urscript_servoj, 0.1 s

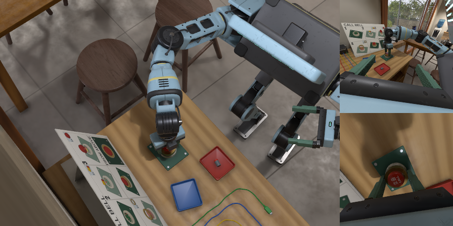R joints 148 21 -103 69 -71 91 160, 643 -147 838, 0 0 -100, -91 41 0, 57. L joints 94 46 4 141 -81 76 14, 395 165 1054, 45 -87 -20, -89 -44 -10, 110. Torso joints 198. Base. Camera 1127 283 2481, -32 -28 -90, -64 77 -1
servoj([2.5904, 0.3714, -1.8017, 1.2014, -1.2459, 1.5909, 2.7941]) # right
rq_move(124) # right
servoj([1.6330, 0.7999, 0.0729, 2.4590, -1.4138, 1.3219, 0.2404]) # left
rq_move(0) # left
set_torso([0.198])
set_base([0.000, 0.000, 0.0000])

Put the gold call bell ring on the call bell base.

servoj([2.5887, 0.3745, -1.8010, 1.2042, -1.2481, 1.5898, 2.7817]) # right
rq_move(148) # right
servoj([1.6344, 0.7997, 0.0712, 2.4589, -1.4146, 1.3219, 0.2410]) # left
